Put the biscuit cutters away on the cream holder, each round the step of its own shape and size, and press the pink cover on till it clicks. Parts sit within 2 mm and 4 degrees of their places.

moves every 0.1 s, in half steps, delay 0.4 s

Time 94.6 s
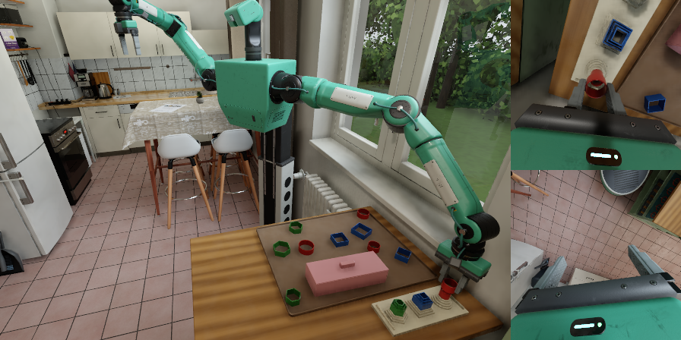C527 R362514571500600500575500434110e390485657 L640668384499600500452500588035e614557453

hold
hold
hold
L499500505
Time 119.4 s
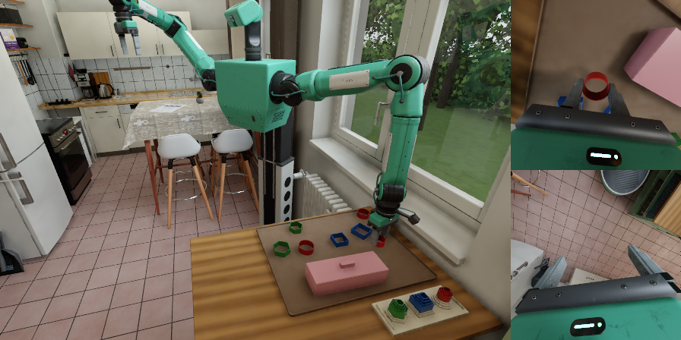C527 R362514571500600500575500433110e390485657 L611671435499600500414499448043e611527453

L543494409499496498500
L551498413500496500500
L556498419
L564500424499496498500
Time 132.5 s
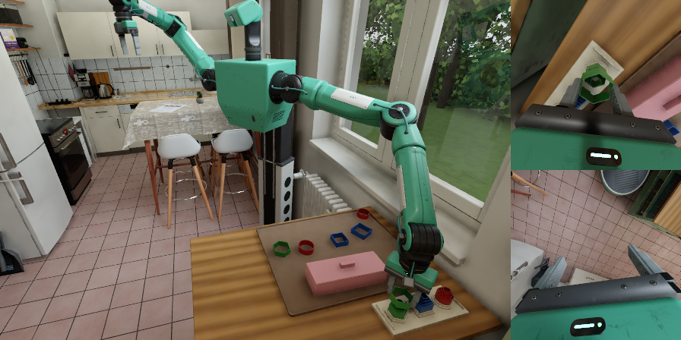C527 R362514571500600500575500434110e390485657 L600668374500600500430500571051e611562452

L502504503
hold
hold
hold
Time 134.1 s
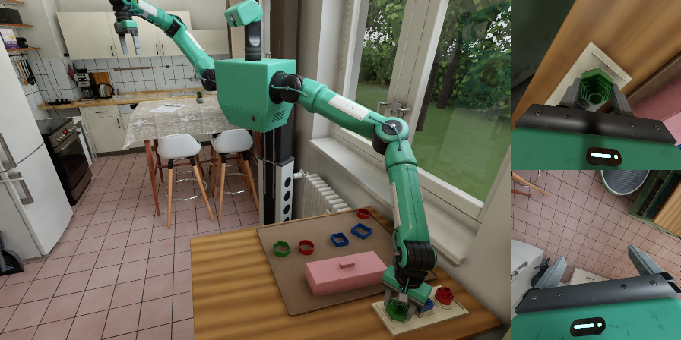C527 R362514571500600500575500434110e390485657 L600682374500600500430500572051e607574451

L499492503
L500464504
L498432508500502500500
L484418524498508501500
L467422546498514501503
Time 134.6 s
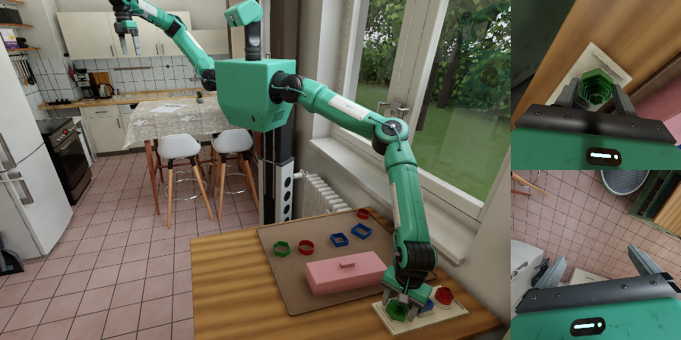C527 R362514571500600500575500434110e390485657 L600682374500600500430500572061e607574451

L457440568501516502500
L451460581503518501500
L451480590503518501500
L453490593501516502500e503442510
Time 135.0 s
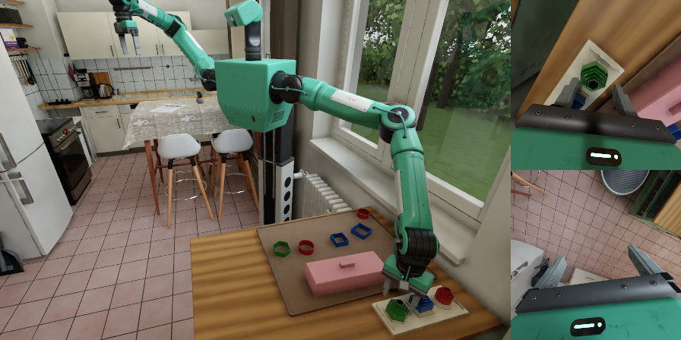C527 R363514571500600500575500434110e390485657 L599670376500600499432501574061e612561452

L461496598501516502500e502448511
L466498602501518502500e498450508
L471500604501518502500e497458507
L478500602501516502500
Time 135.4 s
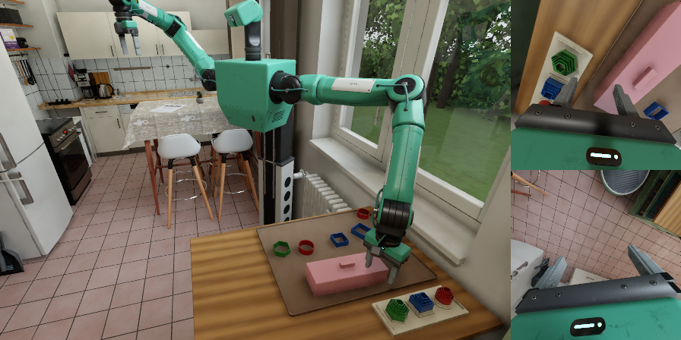C527 R362514571500600500575500433110e390485657 L588661393500600500443501582064e615541454

L486504604501516502500
L491510606500518500500
L496518603500518500500
L503526601501516502500
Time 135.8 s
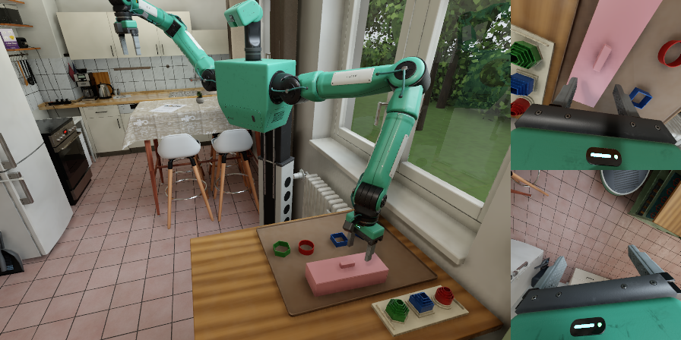C527 R362514571500600500575500434110e390485657 L581661415500600500454500589064e615529456

L507542589501516502500
L509556576500516500500
L507556547500510500500
L503548521
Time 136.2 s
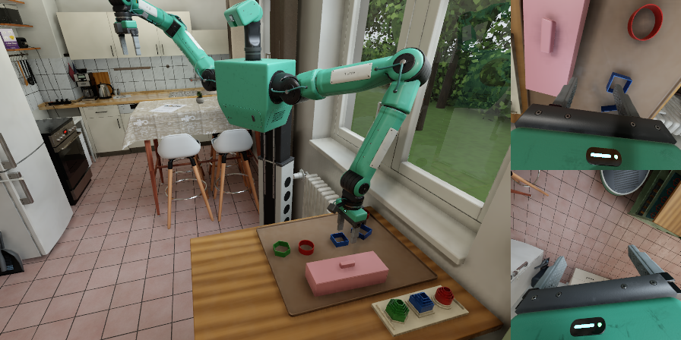C527 R362514571500600500575500434110e390485657 L579663437500600499467501594064e613524457

L501528506
hold
hold
hold
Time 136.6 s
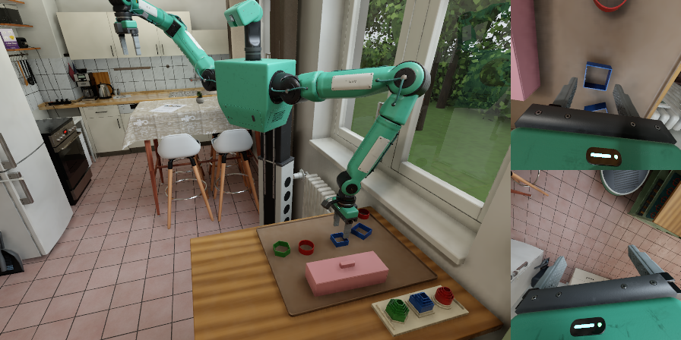C527 R362514572500600500575500434110e390485657 L580675453499600499476500597064e616534456

L502512503
L502528503
L501528502502500499500
L501522502
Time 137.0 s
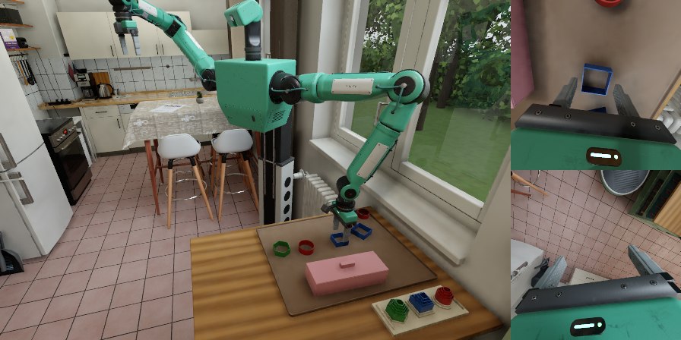C527 R362514571500600500575500434110e390485657 L581678454499600500477500597064e616538456

L501512502
L501506502
hold
hold
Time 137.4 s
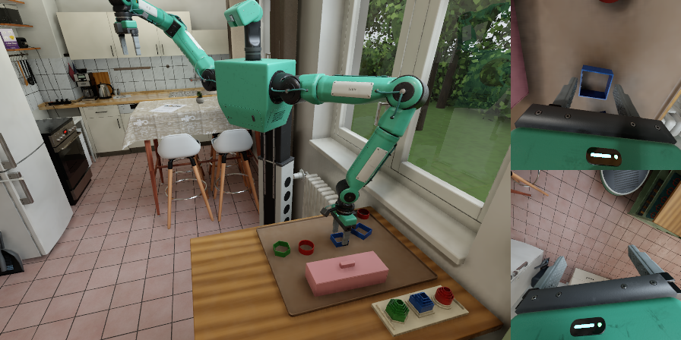C527 R362514571500600500575500434110e390485657 L581683454500600500477500597064e616542455

L501498502498500501481
hold
hold
hold
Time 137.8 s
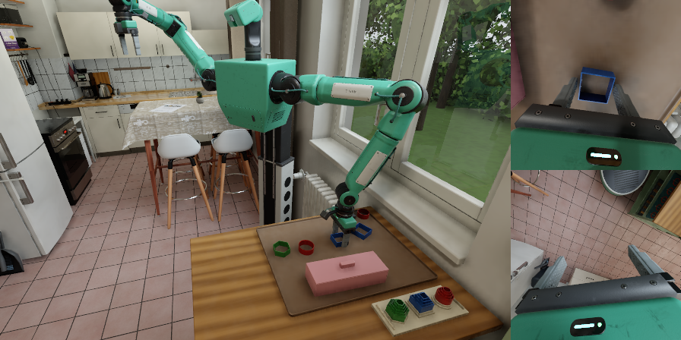C527 R362514571500600500575500434110e390485657 L581685454500600501477499597064e616544455

L500492500
L500464493
L502434480
L505422455
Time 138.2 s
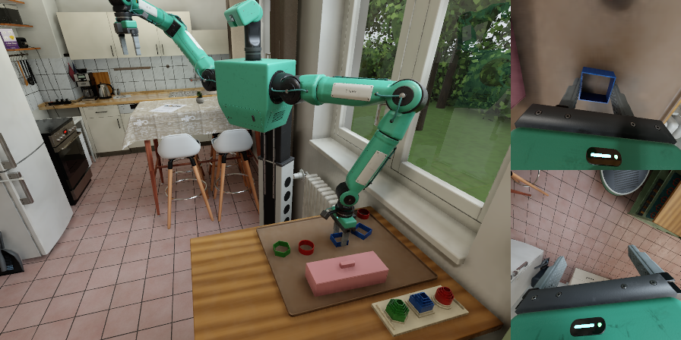C527 R362514571500600500575500434110e390485657 L581685454500600500477500597051e616544455

L510428431
L516446414
L521462403
L528476399
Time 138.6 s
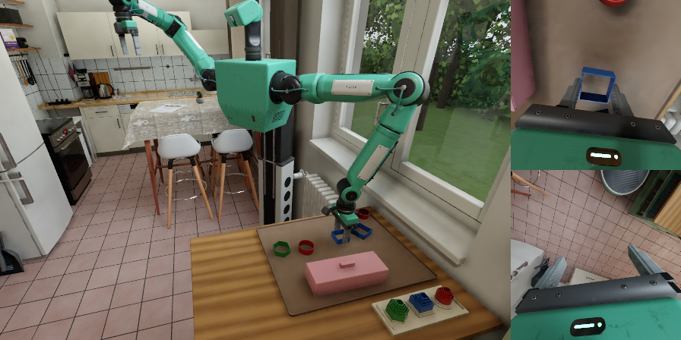C527 R362514571500600500575500434110e390485657 L581678451500600500477500597051e616537456

L535484399500498500500
L542490403
L548494406499500498500
L555498409
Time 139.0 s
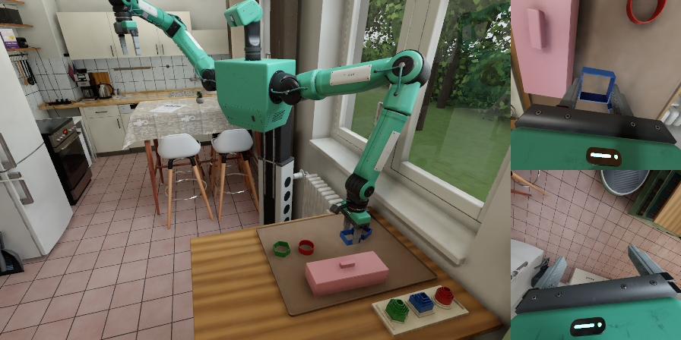C527 R362514571500600500575500434110e390485657 L584665433500600500477500597051e613525456

L561500412
L566500416
L569500421
L577502426
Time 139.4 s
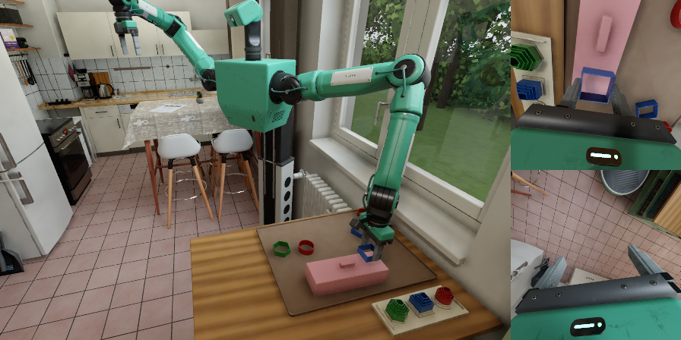C527 R362514571500600500575500434110e390485657 L593663410500600501476499597051e614530456

L575504434499498498500
L557514454
L535524477
L516516492
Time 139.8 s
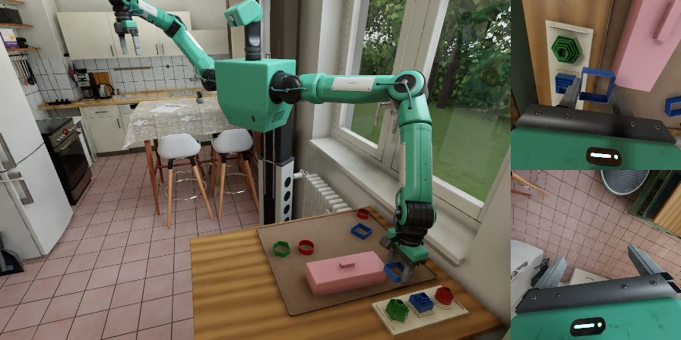C527 R362514571500600500575500434110e390485657 L607663391499600501476499597051e615541455

hold
L499496503
hold
hold
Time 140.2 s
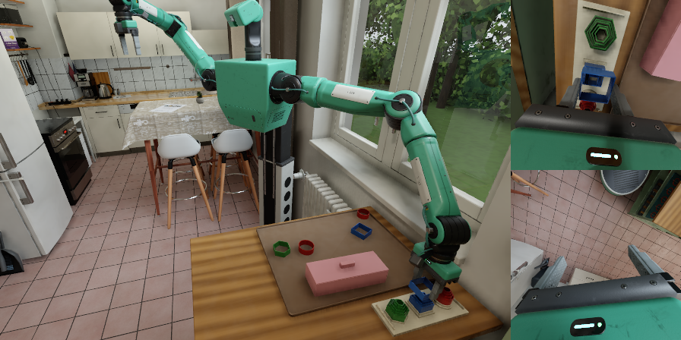C527 R363514571500600500575500434110e390485657 L619667380499600501475499597051e614555453

L501504502
L501512502
L502526503
L502538503
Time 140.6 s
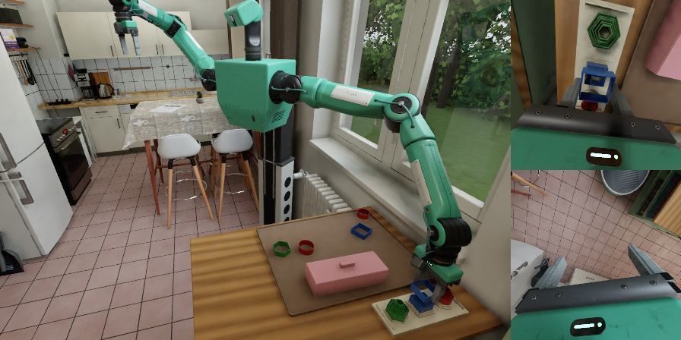C527 R362514571500600500575500434110e390485657 L620667379500600500475500597051e614556453

L499544503
L499540503
L499530503
L501516502
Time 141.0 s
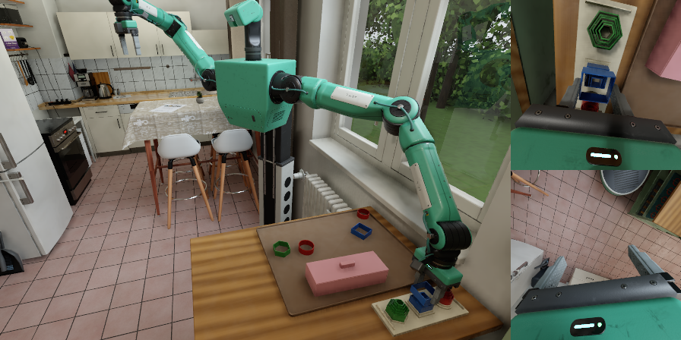C527 R362514571500600500575500434110e390485657 L620671379500600500475500597051e613559453

L499506503
L499502503
hold
hold
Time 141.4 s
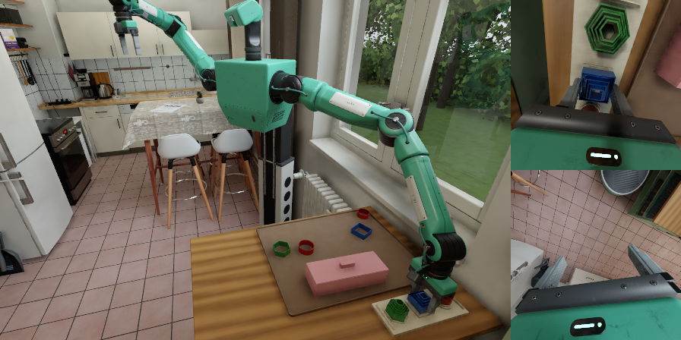C527 R362514571500600500575500434110e390485657 L620680379500600500475500597051e611568452

L499498503
hold
L500498504500500500510
hold
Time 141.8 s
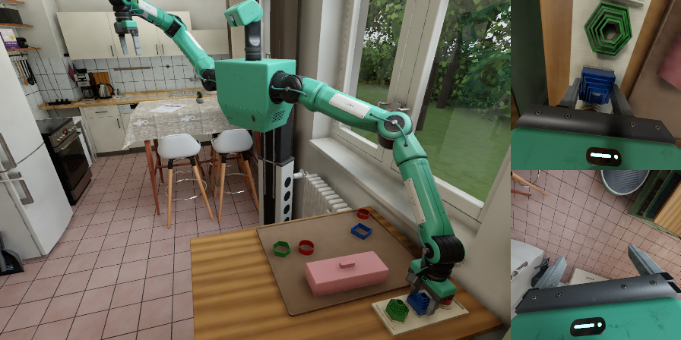C527 R362514571500600500575500434110e390485657 L620681379500600500475500597051e610570452

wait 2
L499492503
L500464507
L500434516
L502430546
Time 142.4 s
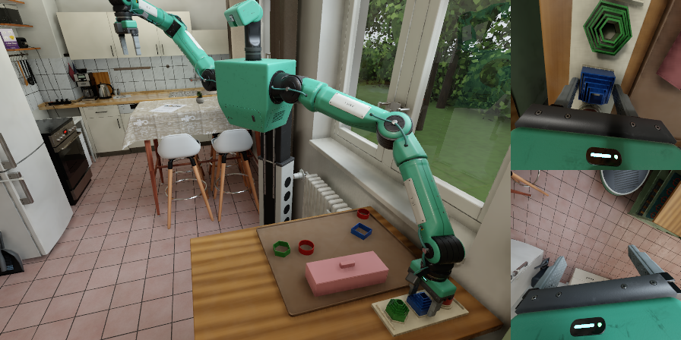C527 R362514571500600500575500434110e390485657 L620682379500600500475500597061e610570452

L500440577498500501503
L499460596
L498478606e503410512
L499490610
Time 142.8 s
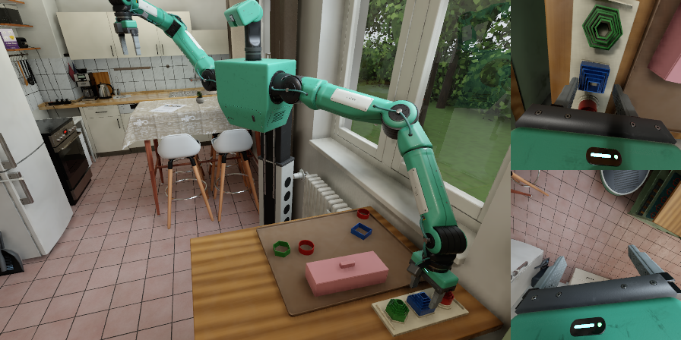C527 R362514571500600500575500434110e390485657 L620673382500600500475500597061e613561453

L500496609501498502500
L502498608
L500498609
L498498609
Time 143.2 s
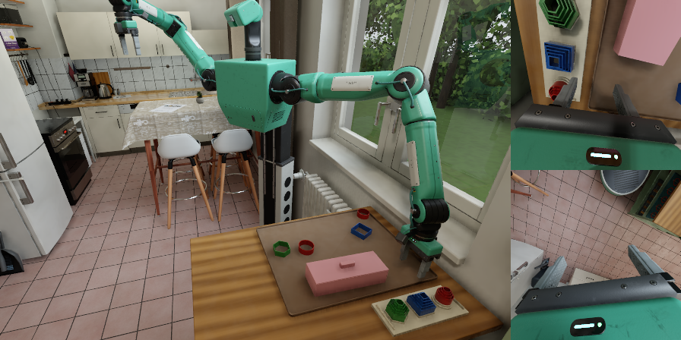C527 R362514571500600500575500433110e390485657 L620666403500600499475501597064e615536455

L497498607
L498498606
L499500608
L499498608503498501500
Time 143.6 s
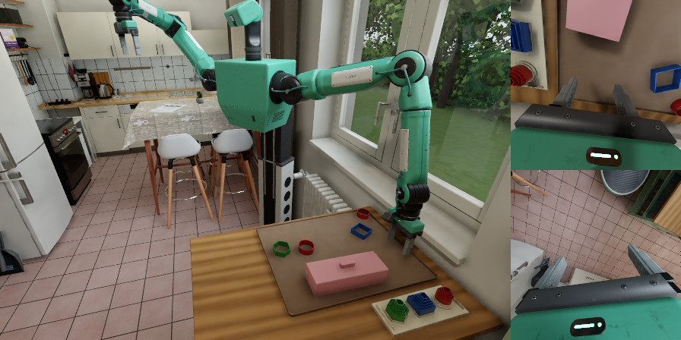C527 R362514571500600500575500434110e390485657 L620666427500600499474501597064e615524458

L499498608
L499502608
L498504606
L498508606
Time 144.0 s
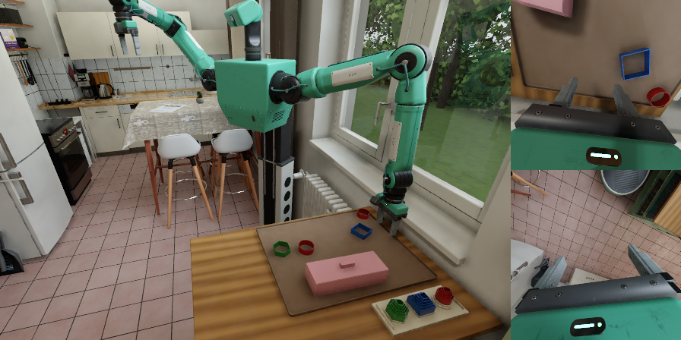C527 R362514571500600500575500434110e390485657 L620666450500600499474501597064e615519461

L500514605
L499526599
L500536589500498500500
L499544561
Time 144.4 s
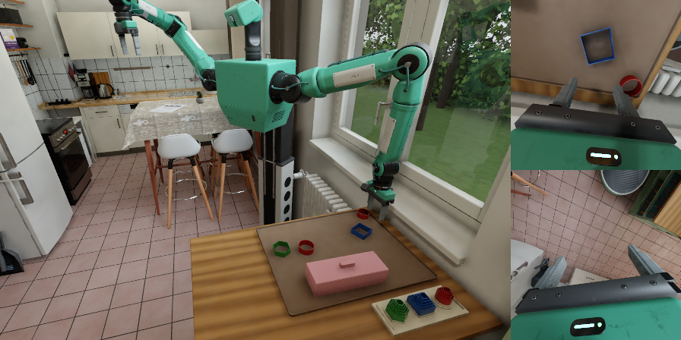C527 R362514571500600500575500434110e390485657 L620667474500600500473500596064e618519464

L500544528500500500500
L502528511
L500508504
hold
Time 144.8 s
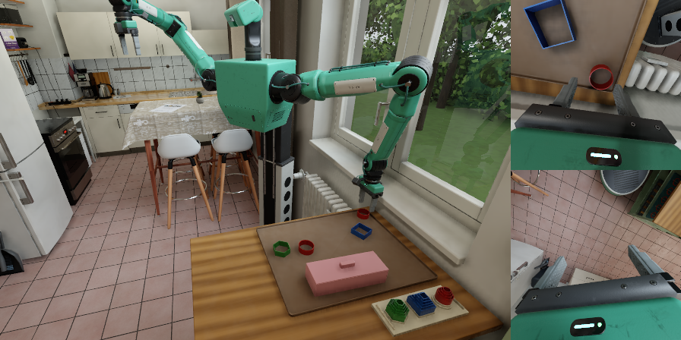C527 R362514571500600500575500434110e390485656 L620674494500600500473500596064e620530463

hold
L503512501
L504528500
L502528499
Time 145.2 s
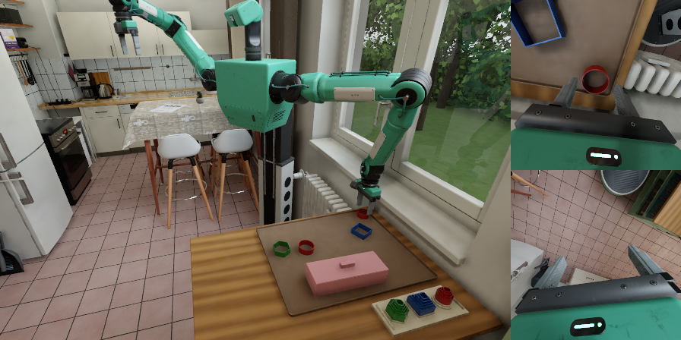C527 R362514571500600500575500434110e390485656 L620679496500600500473500596064e620539460

L500522500
L501514502
L500506504
hold
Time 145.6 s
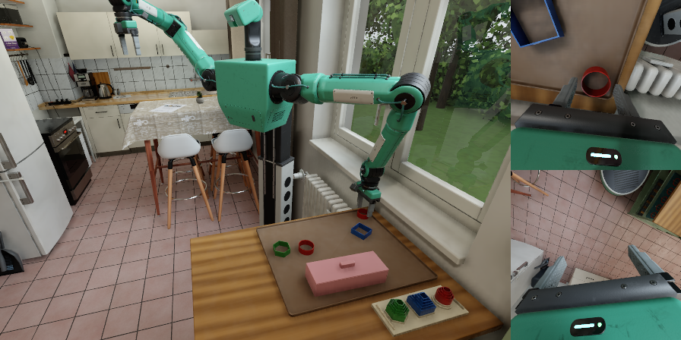C527 R362514571500600500575500434110e390485656 L620683496500600500473500596064e619542459

hold
L501498502500500500481
hold
hold
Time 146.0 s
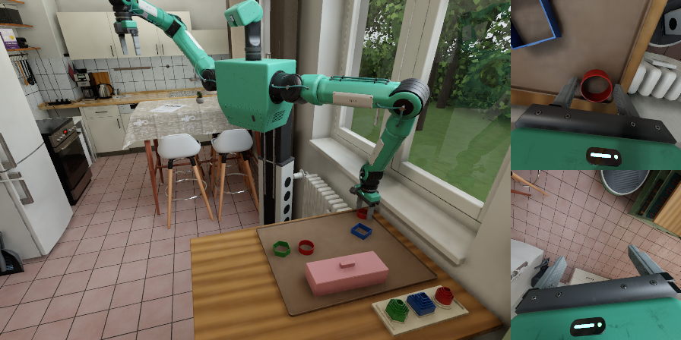C527 R362514571500600500575500434110e390485656 L620686496500600500473500596064e619546458

hold
L500494500
L499468494
L498438485e503428512
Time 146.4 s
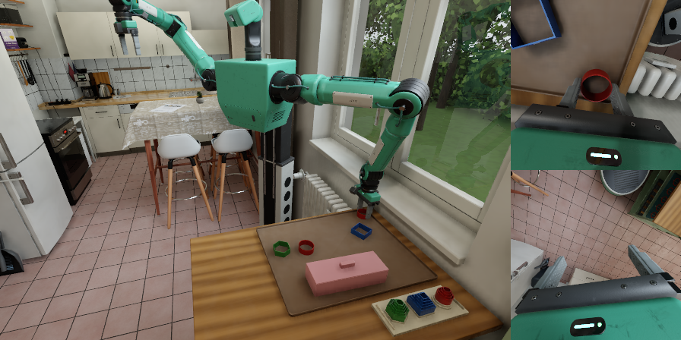C527 R362514571500600500575500434110e390485656 L620685496500600500473500596051e619546459

L495426461
L493430439
L491444419
L492460409498502501500
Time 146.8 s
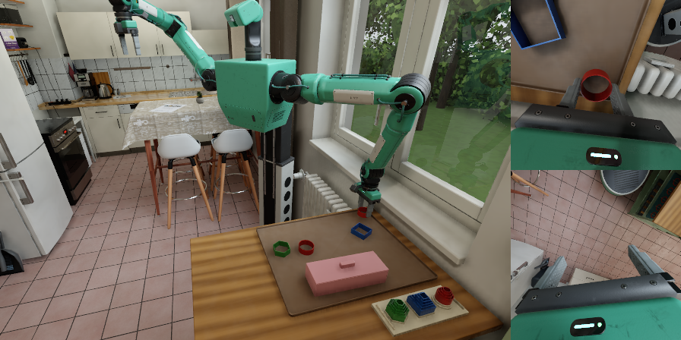C527 R362514571500600500575500434110e390485656 L620681494500600500473500596051e619542459

L495474403
L500484400
L505490399500502500500
L507494400
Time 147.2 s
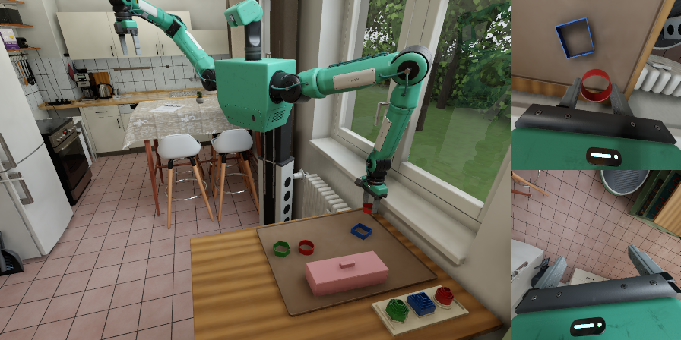C527 R362514572500600500575500433110e390485656 L618667479500600500473500596051e618522463

L510498401
L513498401
L517498401
L520498402497502499500
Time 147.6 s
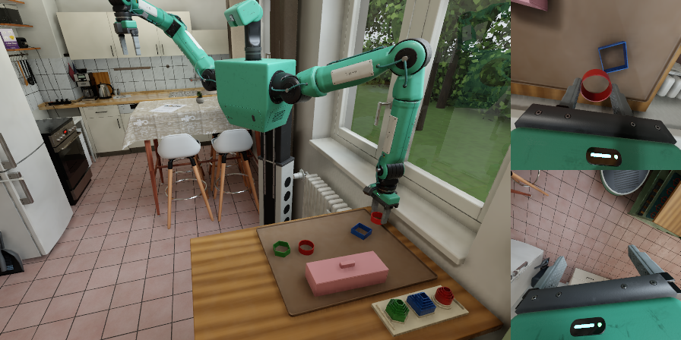C527 R362514571500600500575500434110e390485656 L618663456500600500475500597051e615516462

L525498401
L527498402
L531500404500502500500
L536498404
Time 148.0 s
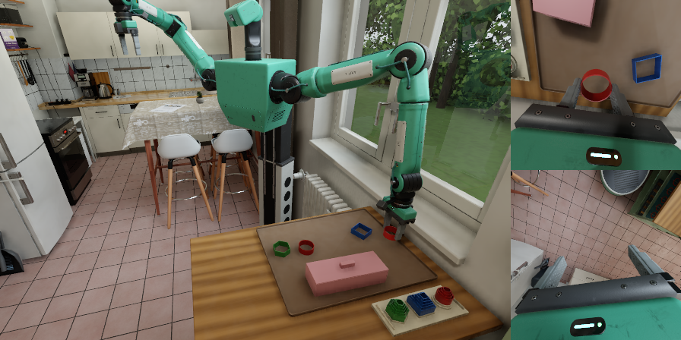C527 R362514571500600500575500434110e390485657 L621663434500600500475500597051e615519460

L538498407
L540500408
L544502410499502498500
L543506416
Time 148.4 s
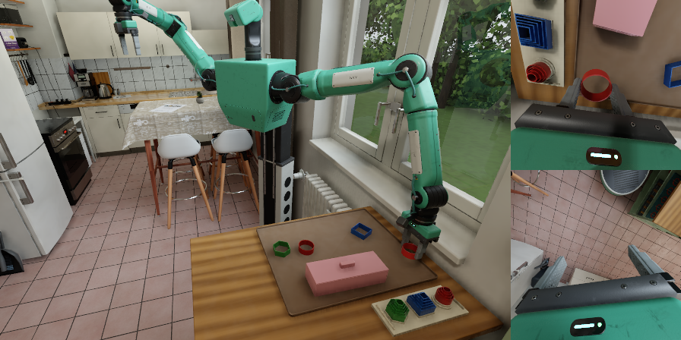C527 R362514571500600500575500434110e390485657 L627663411499600500476500597051e616527459

L531516444
L517522471
L509514488
hold
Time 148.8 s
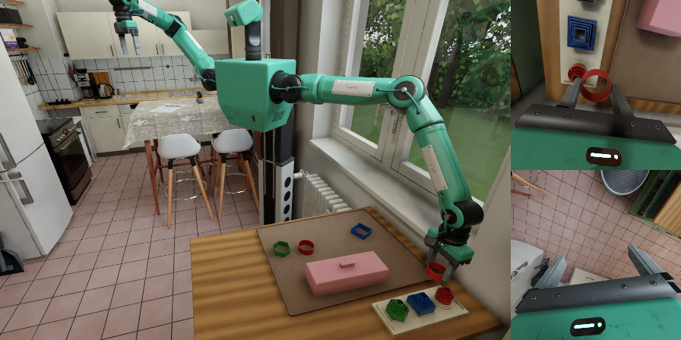C527 R362514571500600500575500434110e390485657 L636664391499600501477499597051e616543456

hold
hold
hold
hold
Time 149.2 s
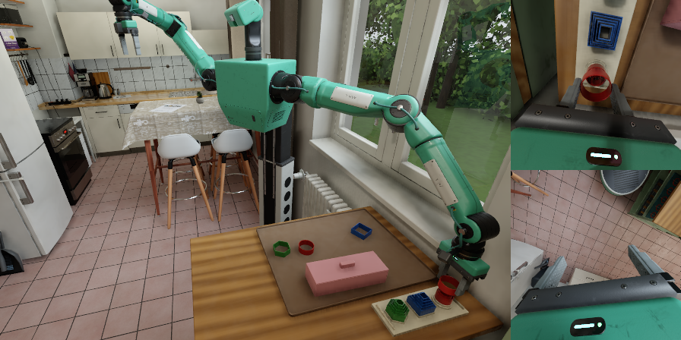C527 R362514571500600500575500434110e390485657 L640668384500600500477500597051e614556453

L500502504
L500510504
L500524504
L500538504
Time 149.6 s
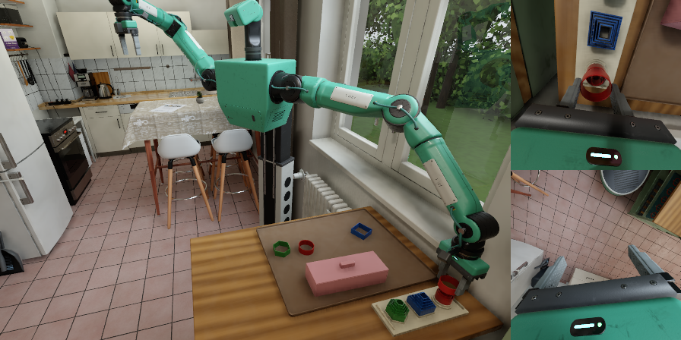C527 R362514571500600500575500434110e390485657 L640667384500600500477500597051e614556453

L499546503
L499542503
L499528503
L501516502
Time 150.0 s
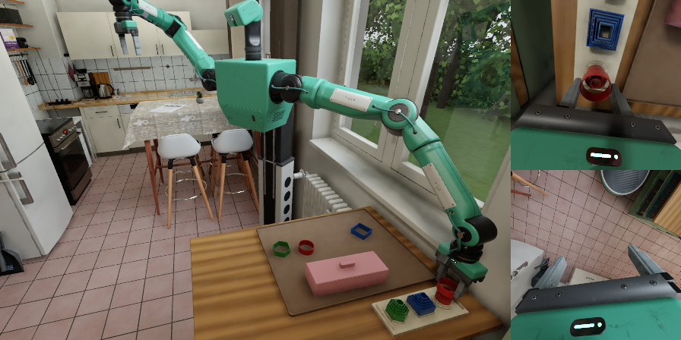C527 R362514571500600500575500434110e390485657 L640672384500600500477500597051e613559453

L499508503
L499504503
hold
hold
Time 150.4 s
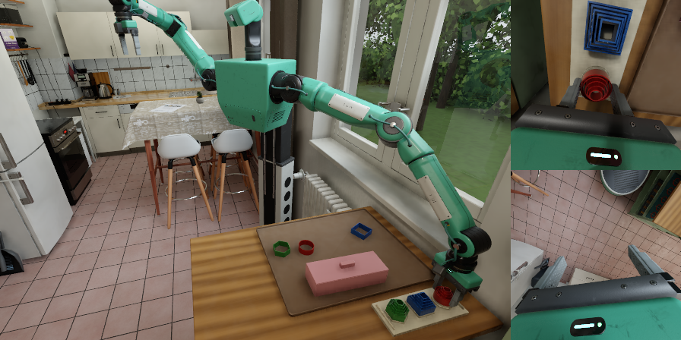C527 R362514571500600500575500434110e390485657 L640680384500600500477500597051e610569452

L499498503500500500511
hold
hold
hold
